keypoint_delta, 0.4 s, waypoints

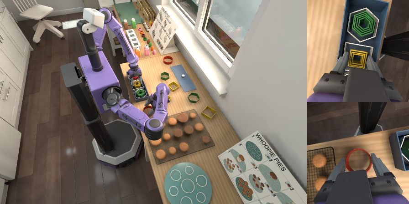R -34 1033 709, -47 87 -15, -31 0 95, 78. L -133 1039 976, 11 94 -34, -95 0 -31, 59. Base. Camera 1928, 0 80 60, 100 0 0

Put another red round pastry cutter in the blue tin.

R480444553482500523512501507 L500482501505500501496500498 B500500500
